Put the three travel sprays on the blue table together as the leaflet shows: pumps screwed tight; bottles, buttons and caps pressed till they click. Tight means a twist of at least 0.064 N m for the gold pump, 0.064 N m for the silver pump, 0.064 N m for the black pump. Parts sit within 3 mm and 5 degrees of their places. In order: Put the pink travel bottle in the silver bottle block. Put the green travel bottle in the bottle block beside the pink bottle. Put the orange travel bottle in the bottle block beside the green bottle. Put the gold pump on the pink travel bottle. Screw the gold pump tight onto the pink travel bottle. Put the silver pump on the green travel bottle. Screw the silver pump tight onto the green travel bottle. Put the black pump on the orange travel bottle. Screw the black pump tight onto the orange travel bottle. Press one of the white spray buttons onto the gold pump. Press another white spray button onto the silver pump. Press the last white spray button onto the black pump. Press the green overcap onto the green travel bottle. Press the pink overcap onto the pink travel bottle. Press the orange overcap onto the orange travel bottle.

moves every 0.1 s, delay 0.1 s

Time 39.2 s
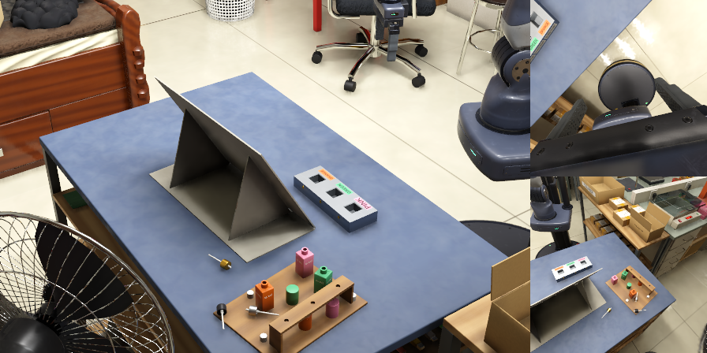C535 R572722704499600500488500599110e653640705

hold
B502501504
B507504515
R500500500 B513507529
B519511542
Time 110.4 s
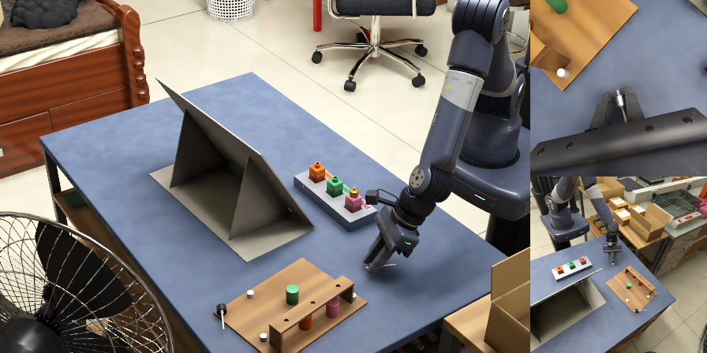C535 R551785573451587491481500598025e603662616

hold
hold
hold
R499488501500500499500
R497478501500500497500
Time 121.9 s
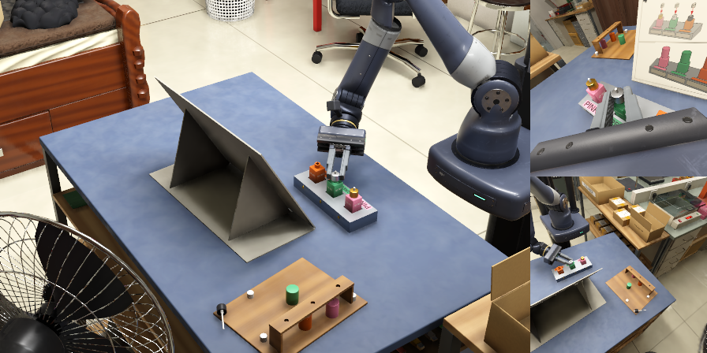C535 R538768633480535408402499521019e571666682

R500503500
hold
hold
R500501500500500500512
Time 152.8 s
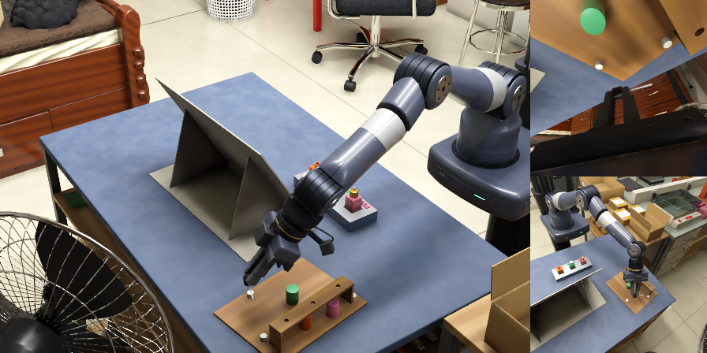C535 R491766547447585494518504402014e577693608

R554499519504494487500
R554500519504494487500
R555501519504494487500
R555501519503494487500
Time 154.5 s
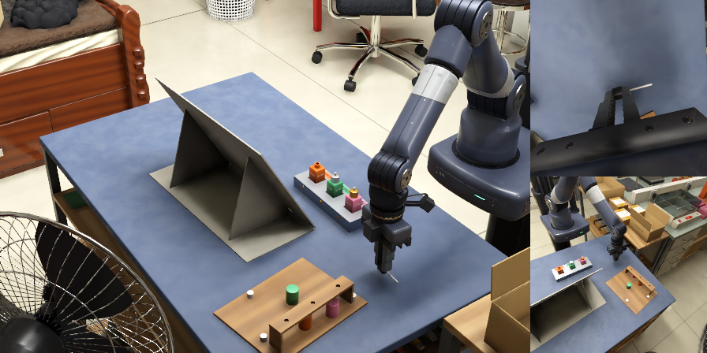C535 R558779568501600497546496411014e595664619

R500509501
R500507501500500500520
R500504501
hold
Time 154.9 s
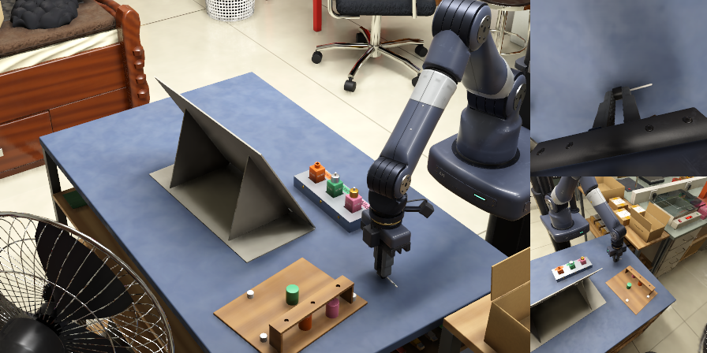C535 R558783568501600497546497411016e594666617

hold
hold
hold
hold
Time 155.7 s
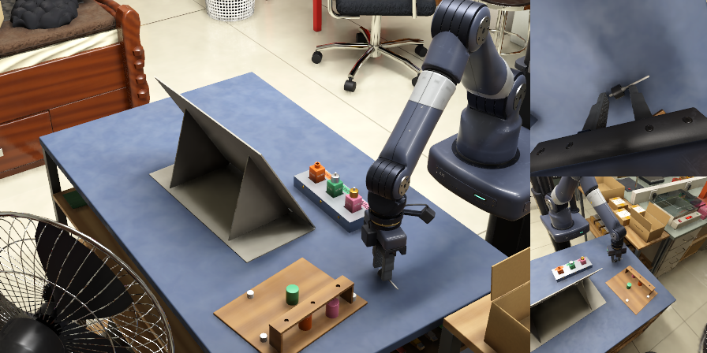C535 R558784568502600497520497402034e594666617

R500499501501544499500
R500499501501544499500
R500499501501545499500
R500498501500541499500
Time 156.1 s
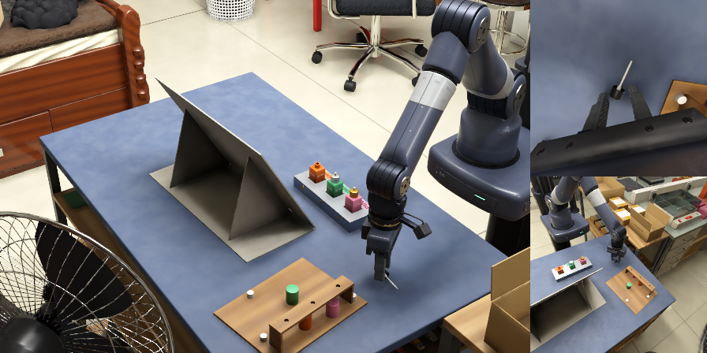C535 R558784568502600497455498411034e594667617

R499491503498526498500
R499484505496511497500
R499485505492505494500
R499491504488505492500
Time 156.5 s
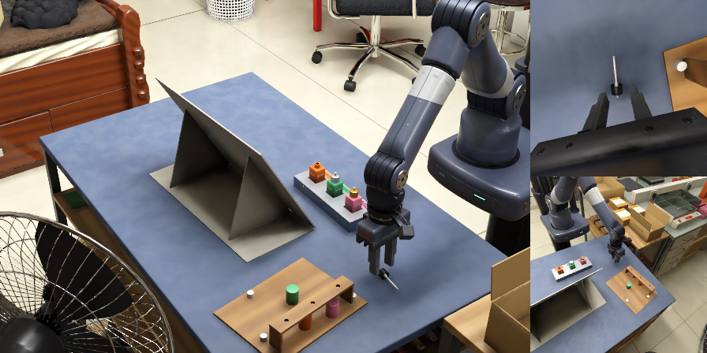C535 R557780569503600494422499437034e594664620

R498495504486506491500
R497495504486506491500
R498496505487506490500
R498496505487506490500
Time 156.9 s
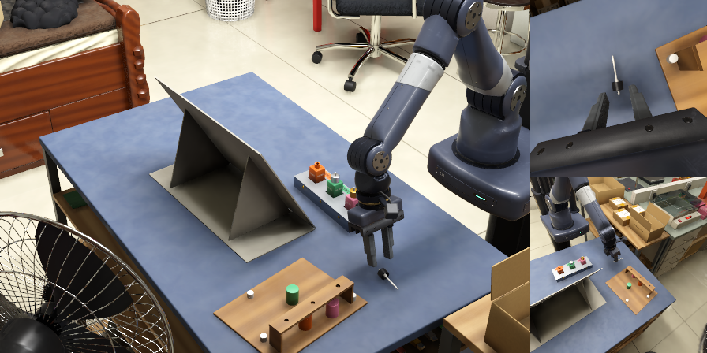C535 R556777570515595474417497444034e591662627

R498496504489505491500
R499496504492504493500
hold
R500499501
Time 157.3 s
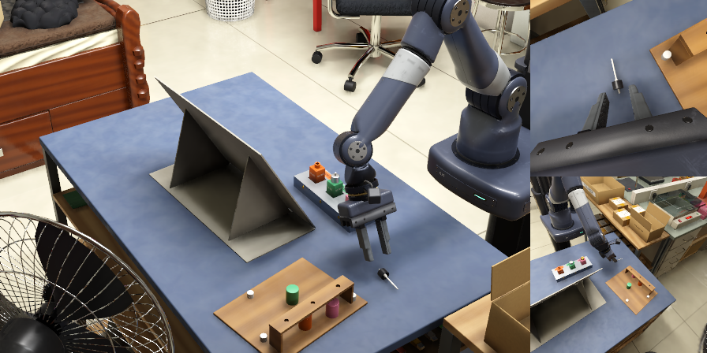C535 R556776572524587457413500451034e586662631

hold
hold
R504510497501501501500
R507521493503503502500
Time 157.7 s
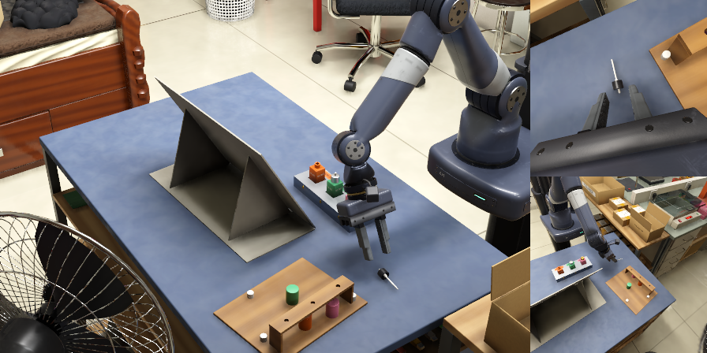C535 R556776572524587457413500451034e586662631

R507522491
R506516493
R503508496
R501502499
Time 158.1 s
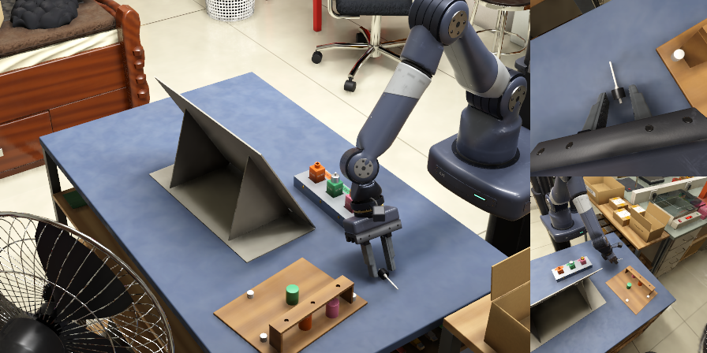C535 R558785568522588459411500454034e585666626

hold
R500499501500500500466
hold
hold
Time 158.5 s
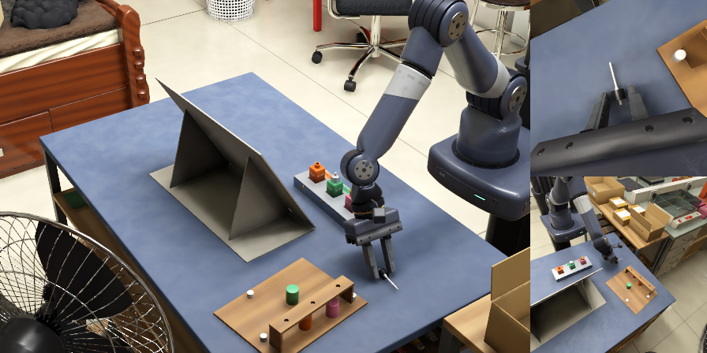C535 R558785568522588459411500454025e585667626

hold
hold
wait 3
R500484502500500501500
R499469504501499503500
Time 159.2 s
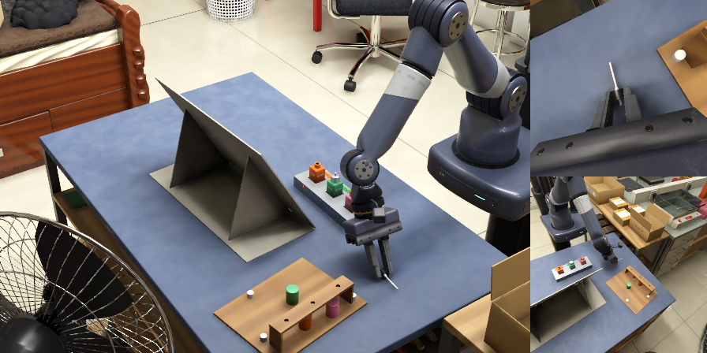C535 R558785568522588459411500454019e585667626

R496465510504498507500
R494468516508496512500
R492469519510495515500
R491470519510495515500
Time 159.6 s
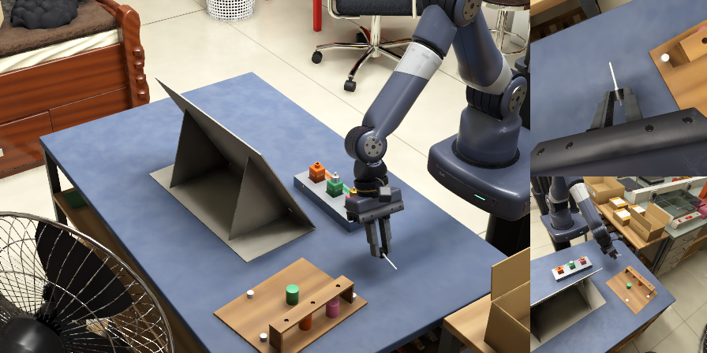C535 R557772572513593465413494450019e593658632

R490470521510495515500
R490472525510495515500
R489476528511495514500
R488480531511495514500
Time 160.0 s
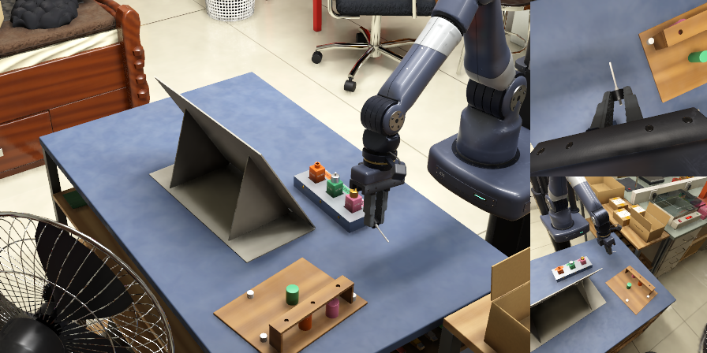C535 R553759581493598479420482442019e604650639

R487485534512495514500
R486489536512495514500
R486493537512495514500
R487496537512495513500
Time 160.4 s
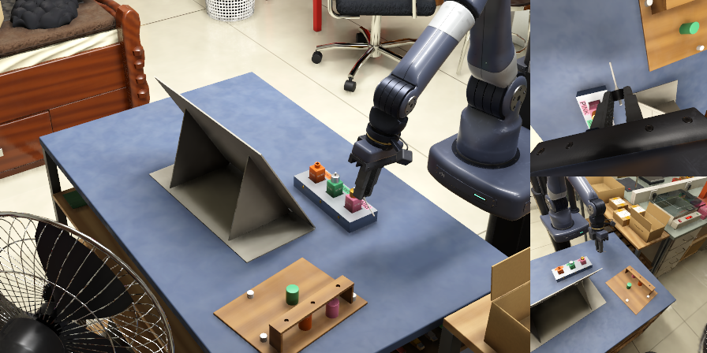C535 R547752596474596495429477433019e611646646

R487498537513495513500
R486499538513496513500
R486499538513496512500
R486498538514496512500
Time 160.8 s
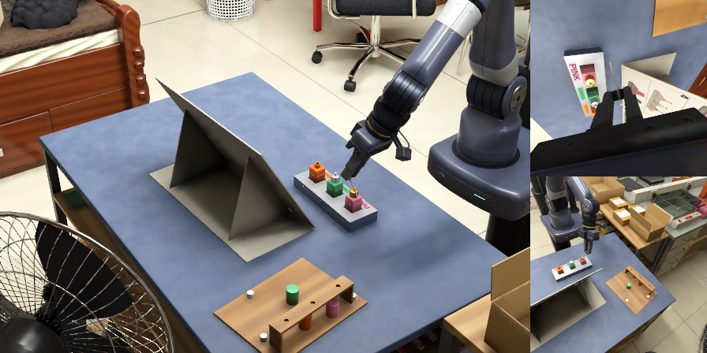C535 R541750612455589510439478424019e614644649

R486498537514496512500
R486498538514496512500
R487499538514497512500
R487500538515497512500
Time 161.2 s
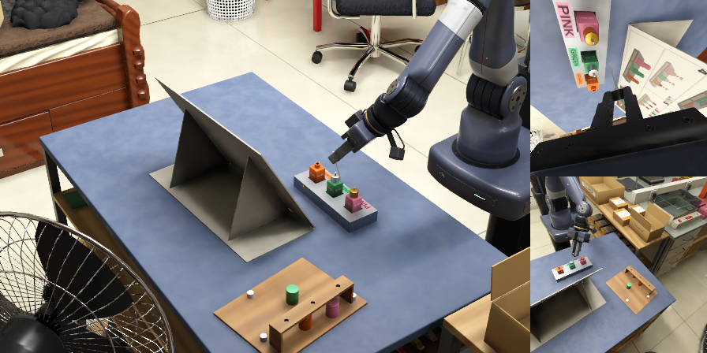C535 R535750628440576524447484417019e614644651

R487501537515497511500
R488504535514498511500
R491508528512499510500
R494510520510499507500
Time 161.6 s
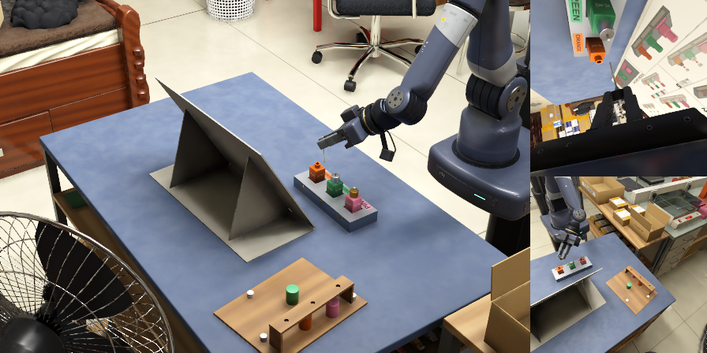C535 R529750644427558535453494412019e609645650

R497506511506499504500
hold
hold
hold
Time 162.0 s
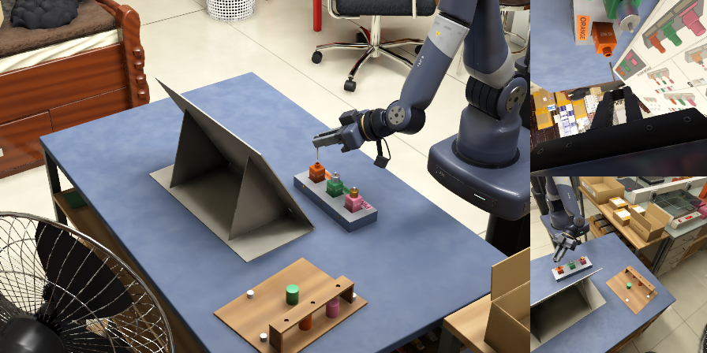C535 R528753649422549540454499411019e603648646

hold
hold
R500501500
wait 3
R500507500500500499500
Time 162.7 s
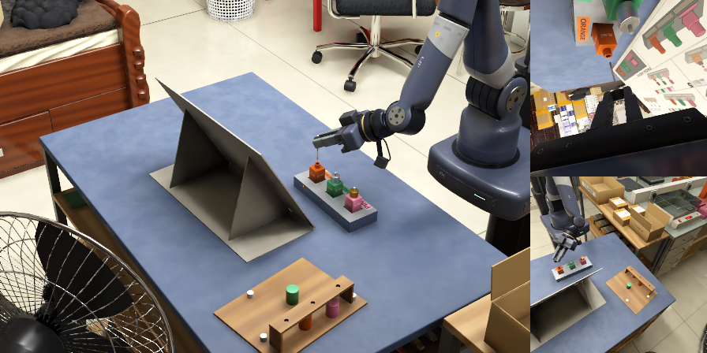C535 R528753649422549540454499411019e603648646

R500514500
R500518500
R501520501
R501521501
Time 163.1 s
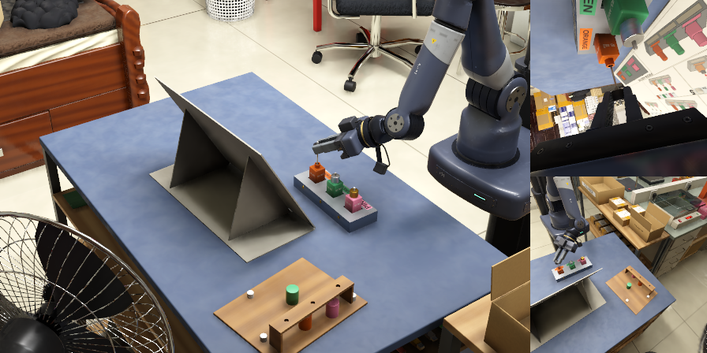C535 R528758648423550540454500411019e598651643

R500519501
R500511500
hold
hold
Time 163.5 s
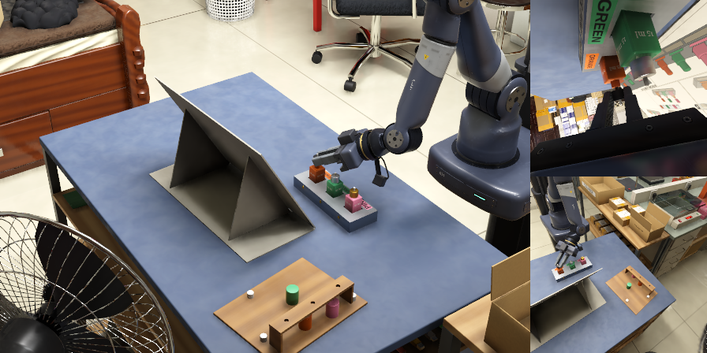C535 R528766648423550540454500411019e592656638

hold
R501501501
R501502501
R500503501
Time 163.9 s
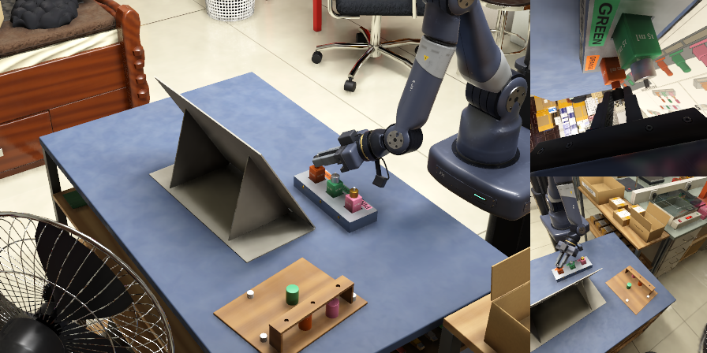C535 R528766648423550540454500411019e592656638

R500503500
R500503500
R500503500
R500502501
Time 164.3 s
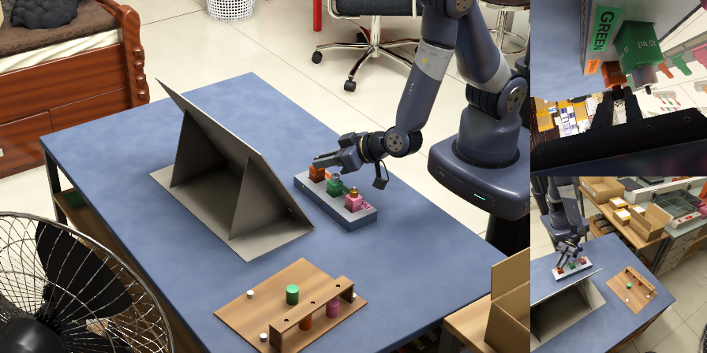C535 R528768648423550540454500411019e590657637

hold
hold
R500501501500500500512
hold
hold
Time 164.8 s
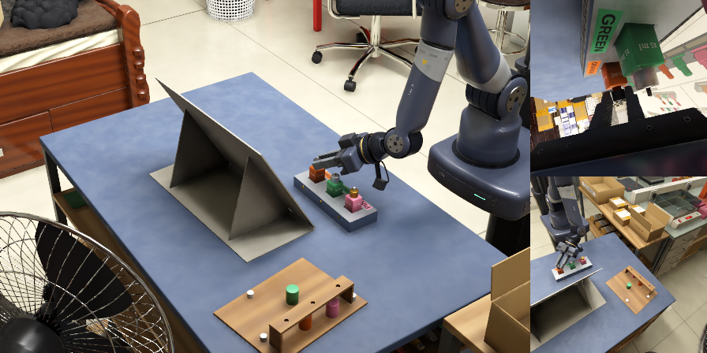C535 R528768648423549540454500411026e590657637

hold
R501499500499500497500
R501499501498499492500
R500499501497499488500
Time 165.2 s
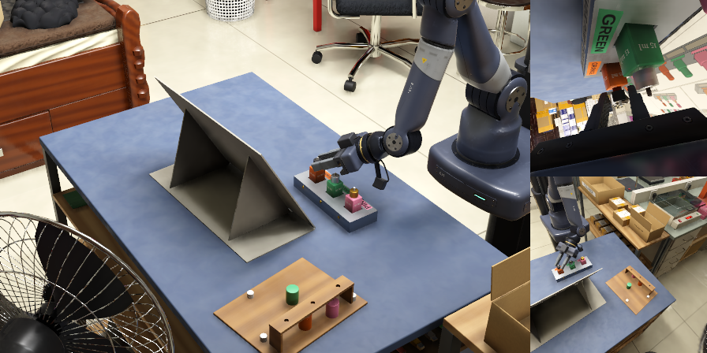C535 R528768648424552539455501411031e590657637

R500498501496498486500
R500498501495497484500
R500499501495497483500
R500501500495497484500
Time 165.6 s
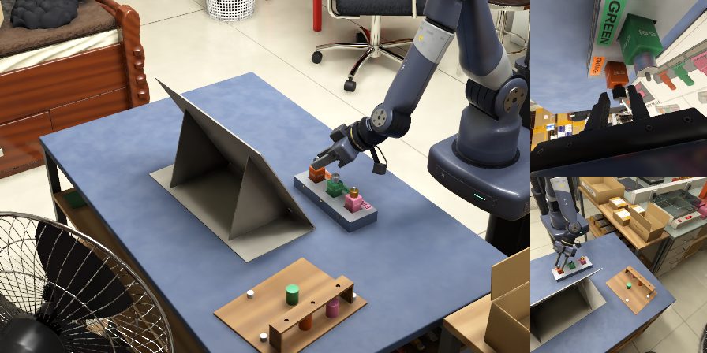C535 R528768649437570533458505409031e596651646

R500501500495497484500
R500501500494497484500
R500501500494496484500
R501501500494496484500
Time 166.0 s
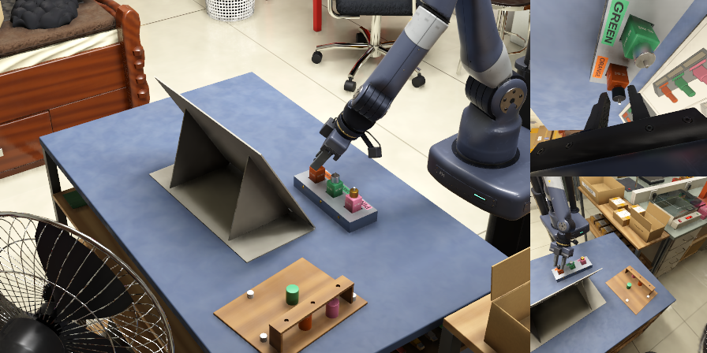C535 R528768649455586524464506407031e598649652

R501501500494496484500
R501501500494496484500
R501502499494496485500
R502502499493496485500
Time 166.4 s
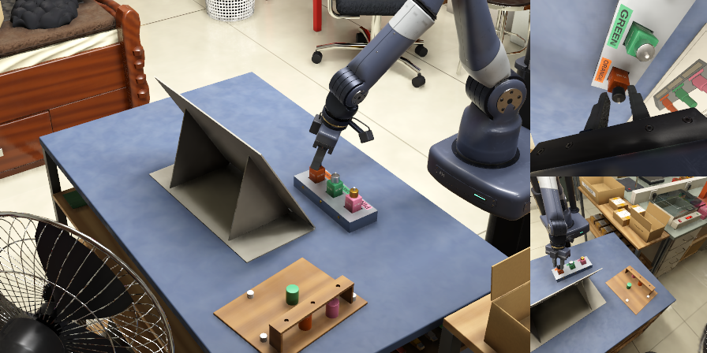C535 R528769649475596513471506405031e596649656

R502501500493496485500
R501501500493496486500
R501500499494496489500
R501500500496498493500
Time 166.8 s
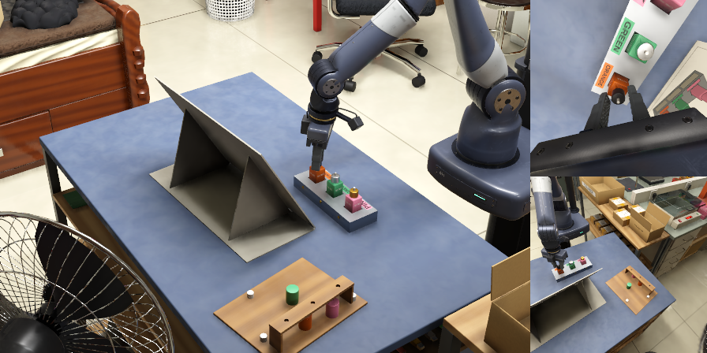C535 R528769648496600502477501403031e590652659

hold
R501500500500500499500
hold
hold
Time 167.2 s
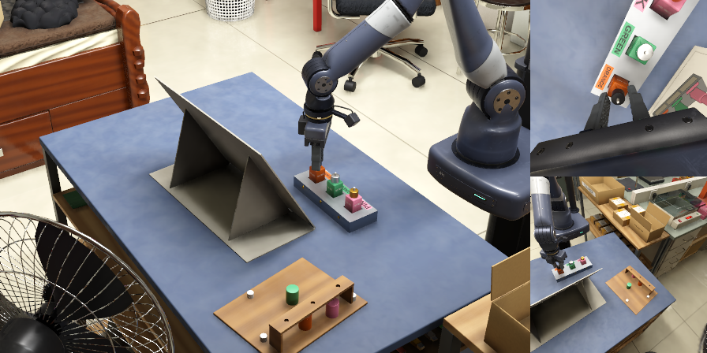C535 R528769648500600500479500402031e588653659

R500500501500500500469
hold
hold
hold
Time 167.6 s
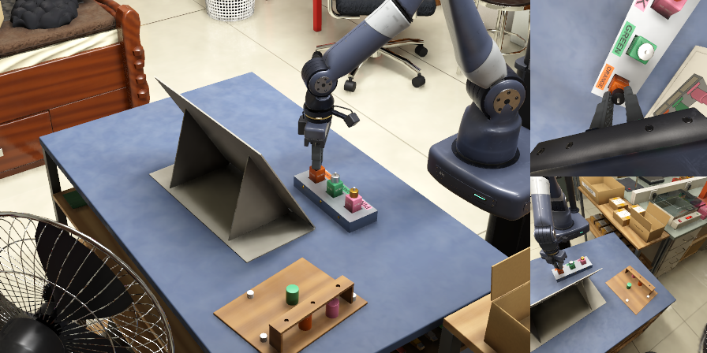C535 R528769648500600500479500402019e588653659

hold
hold
R500499500500512500500
R500499500500533500500
R500499500500548500500
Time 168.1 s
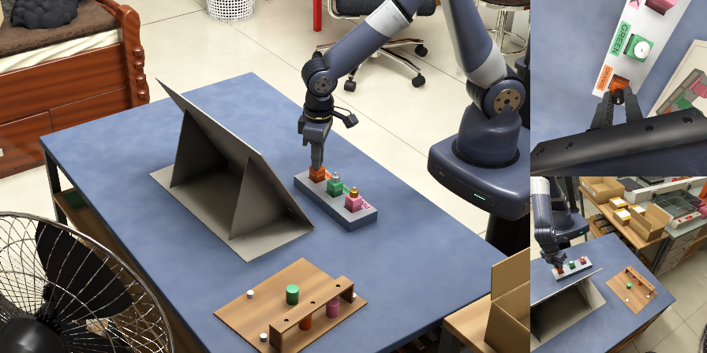C535 R528769648500600500465500407019e588653659

R500499500501552500500
R500499500501553500500
R500499500501554500500
R500499500501553500500
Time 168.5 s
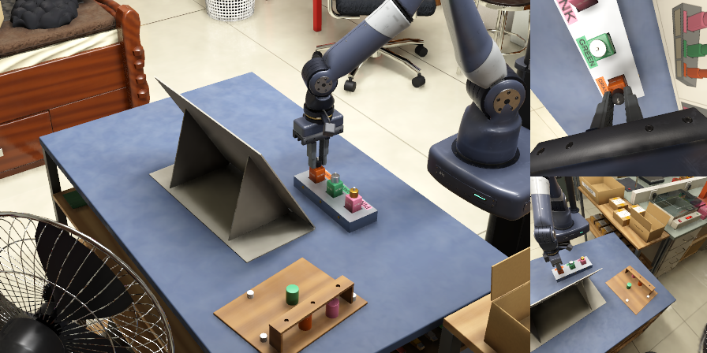C535 R528769648500600500409500459019e588653659

R500499500500553500500
R500499500500553500500
R500499499501553500500
R500499499500553500500
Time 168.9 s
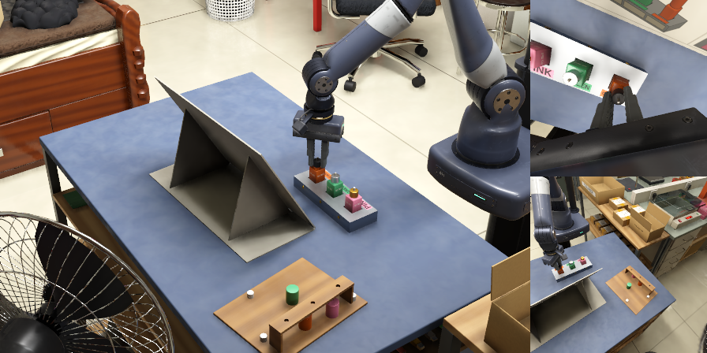C535 R528770648500600500408500539019e588653659

R500499500500553500500
R500499500500554500500
R500499500500554500500
R500499500500553500500
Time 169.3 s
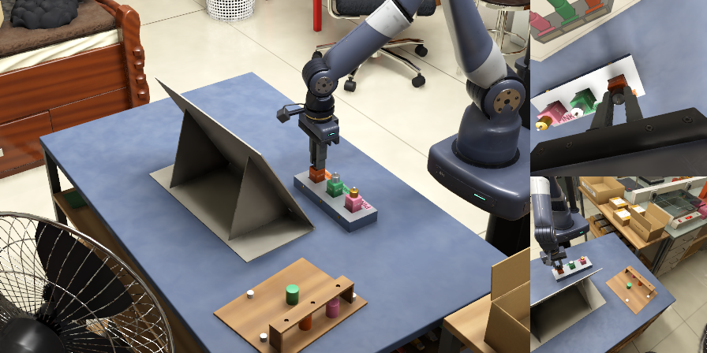C535 R528770648500600500464500593019e588653659

R500499500500553500500
R500499500500553500500
R500498500501553500500
R500498500501552500500
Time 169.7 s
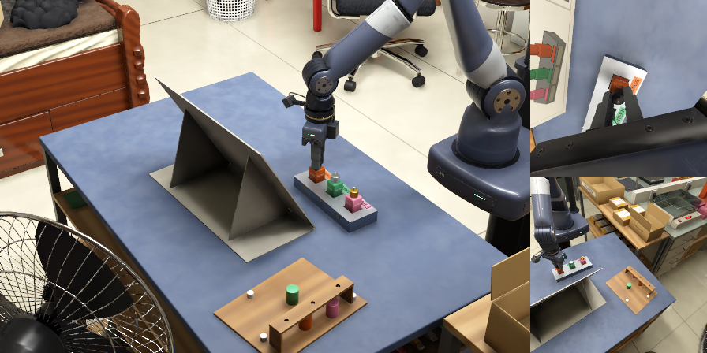C535 R528770648500600500543500590019e588653659

R500498500500553500500
R500498500500554500500
R500498500501554500500
R500498500501553500500
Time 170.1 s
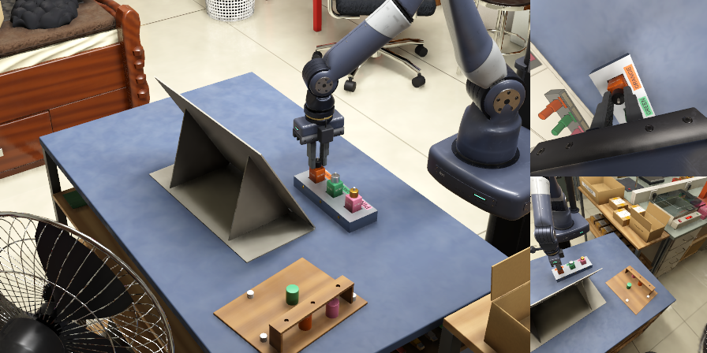C535 R528770648500600500595500530019e588653659

R500498500500552500500
R500498500500554500500
R500498500500554500500
R500498500500553500500
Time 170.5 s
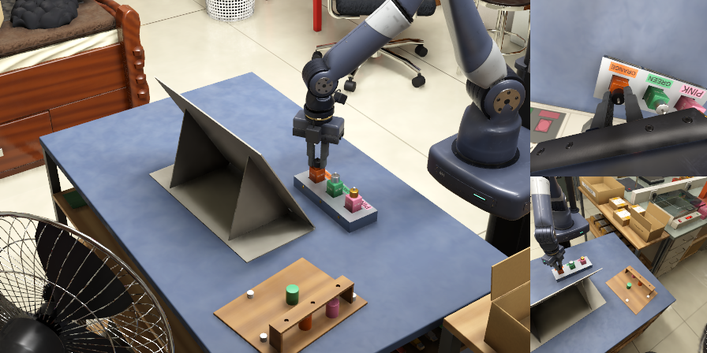C535 R528770648500600500588500452019e588653659

R500498500500553500500
R500498500500541500510
R500498500500520500508
hold
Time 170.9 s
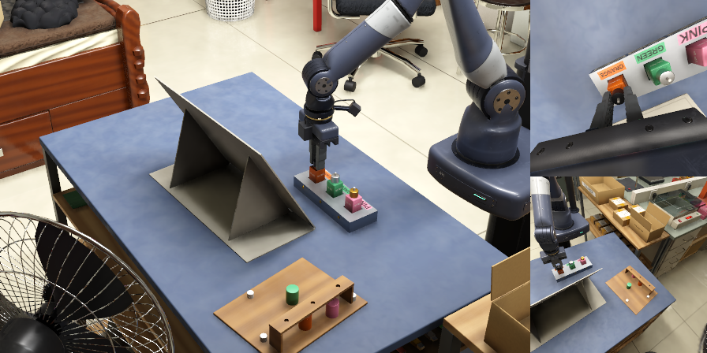C535 R528770648500600500540500408024e588653659

hold
R501500501500488499500
R501500501500468499500
R501500500500454500500
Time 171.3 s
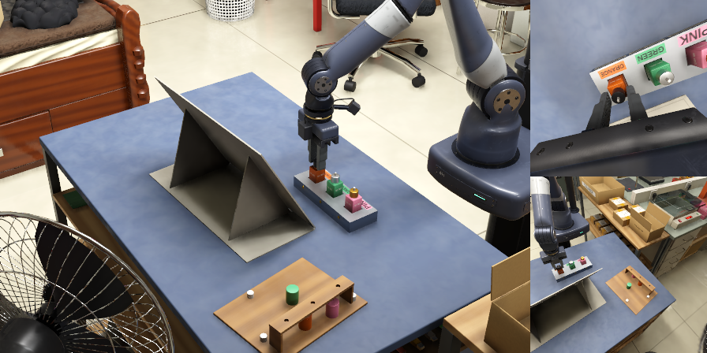C535 R528769648500600500551500414027e588653659

R501499500499449500500
R501499500499449500500
R500499501499449500500
R500500500500449500500
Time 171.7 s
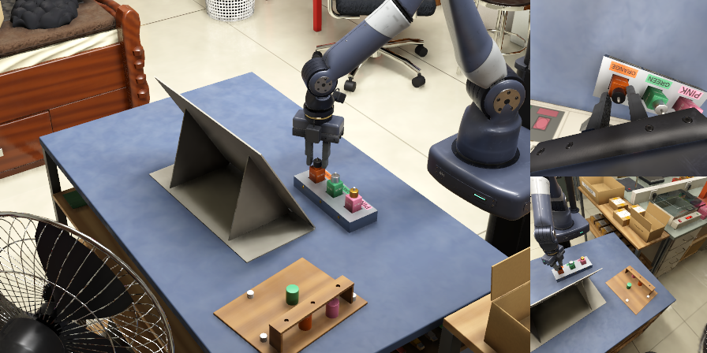C535 R528769648500600500596500473027e588653659

R500500500500449500500
R501500500499449500500
R501499501499448500500
R500499501500448500500
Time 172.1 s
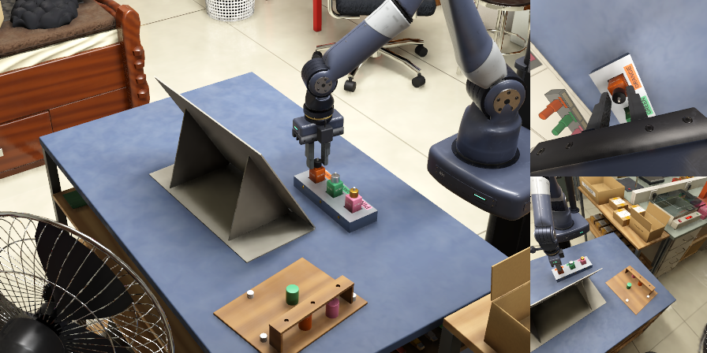C535 R528769648500600500587500549027e588653659

R500500500500449500500
R501500500499450500500
R501499500499449500500
R500499501500449500500
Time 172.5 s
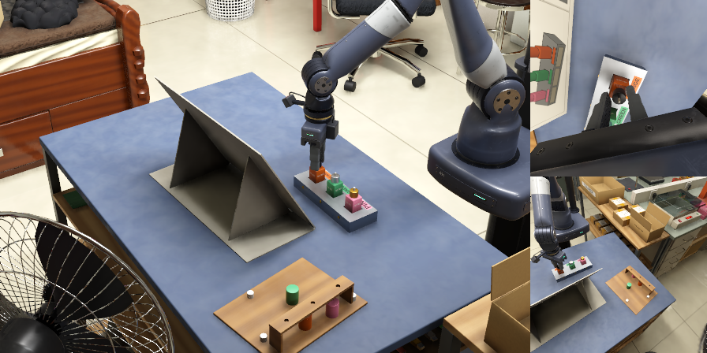C535 R528769648500600500528500596027e588653659

R500500501500449500500
R501500500499449500500
R501499500499449500500
R500499500500449500500
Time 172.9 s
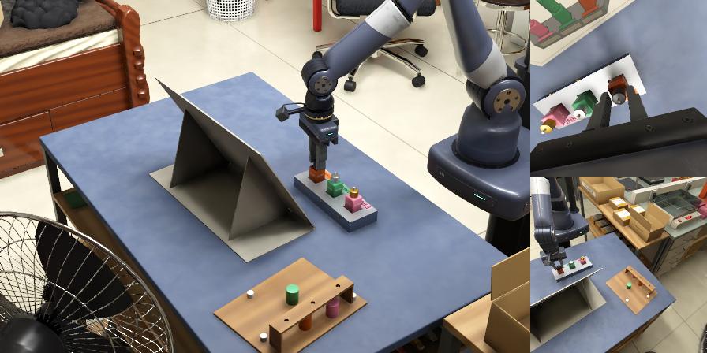C535 R528769648500600500452501588027e588653659

R500500500500449500500
R500500500499449500500
R500499501499448500500
R501499501500448501500
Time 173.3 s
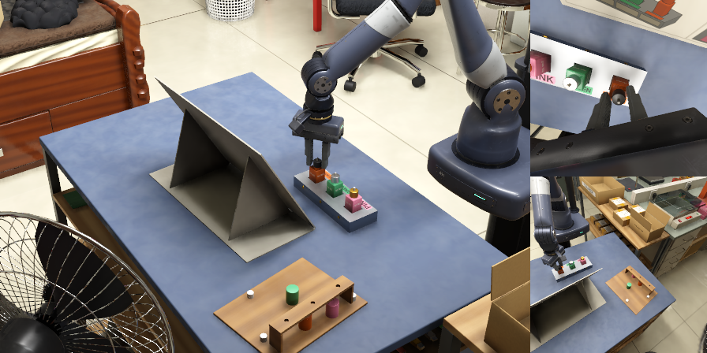C535 R528769648501600500404501529027e588653659

R501500500500448501500
R501500500500449500500
R500500501500449500500
R500499500499449500500
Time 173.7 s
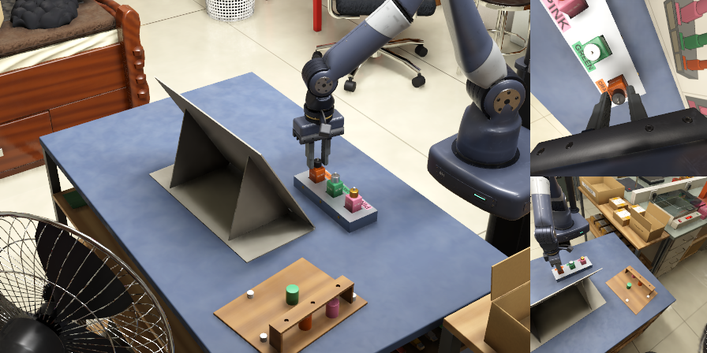C535 R528769648500600500412500452027e588653659

R500499500499449500500
R500500501500449500500
R501500501500449500500
R501499500499461500500
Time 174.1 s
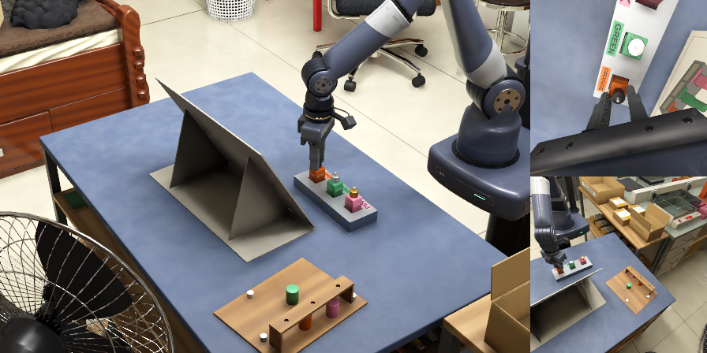C535 R528769648500600500471500404027e588653659

R500499500499482500500
hold
hold
hold
R500498501
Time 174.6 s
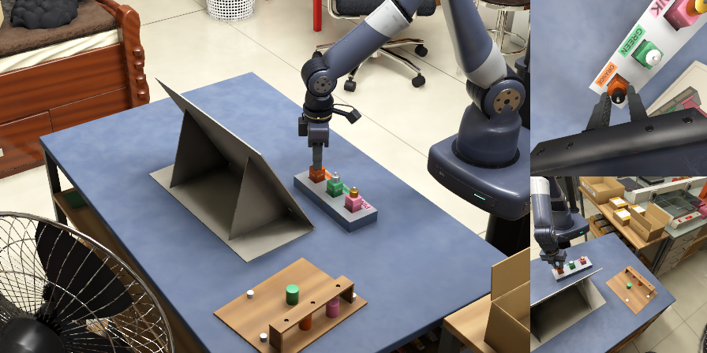C535 R528769648500600500497500400027e588653659

R499497502500500500473
R499498502
hold
hold
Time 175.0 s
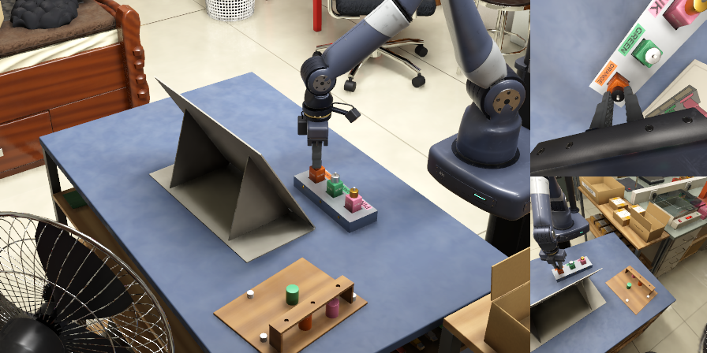C535 R528769648500600499497499400019e588653660

hold
R501500501
R502500500
R503502500
R503504500
hold
